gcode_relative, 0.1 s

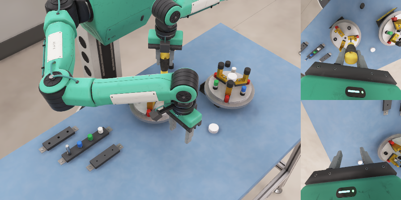R 695 -241 223, 0 0 -100, -100 0 0, 56. L 458 -91 265, -1 1 -100, 72 70 0, 32. Base. Camera 1135 -741 1116, -50 43 -75, 66 75 0

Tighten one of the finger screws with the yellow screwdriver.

T1 G91 G1 X0.3 Y-0.2 Z-0.2
T2 G91 G1 X0.0 Y0.2 Z3.8 A-0.1 B-0.1 C9.3 S0.1
